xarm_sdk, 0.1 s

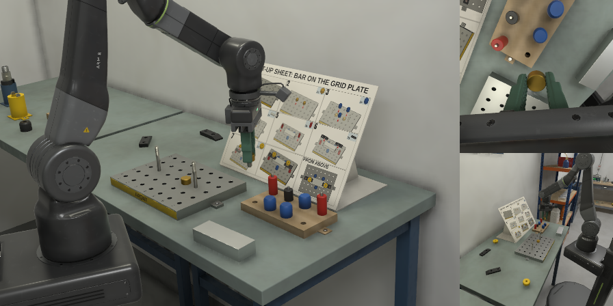R 463 49 1008, 0 -1 -100, -50 -87 1, 25. Camera 66 -1233 1547, 25 90 -37, 95 -29 -7
arm.set_servo_cartesian([463.1, 49.5, 1008.2, 179.6, -0.2, -30.1])
arm.set_gripper_position(190)

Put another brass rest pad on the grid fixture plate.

arm.set_servo_cartesian([436.8, 95.6, 1008.0, 179.9, 0.1, -30.0])
arm.set_gripper_position(0)
